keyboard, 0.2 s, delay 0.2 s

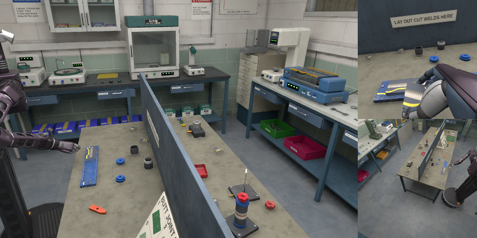R -616 722 1246, 5 70 71, 100 3 -9, 32, tips 13 8 105, 13 69 105, 5 38 53, -9 36 47, -18 35 43. Base. Camera 812, 0 40 92, 100 1 0

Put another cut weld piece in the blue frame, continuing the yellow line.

> d29 s11 q5 j1 x15
